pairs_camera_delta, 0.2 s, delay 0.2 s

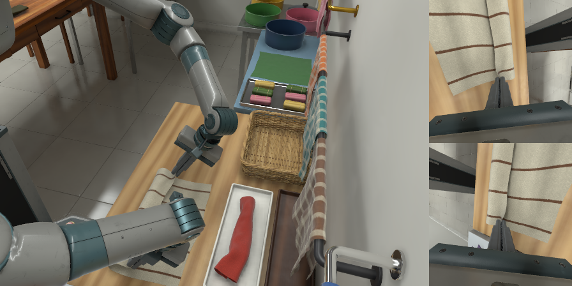R -195 288 804, -52 55 66, 82 54 20, 2. L -117 87 1032, -52 55 66, -82 -54 -20, 2. Base. Camera 1616, 3 -74 -67

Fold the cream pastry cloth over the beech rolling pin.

R: position x=-7 y=+14 z=+14 rotation rx=+1.2 ry=-3.3 rz=+3.8 grip=-1 | L: position x=-8 y=+14 z=+15 rotation rx=+1.4 ry=-3.5 rz=+4.0 grip=-2 | base forward=+0 left=+0 turn_left=+0.0
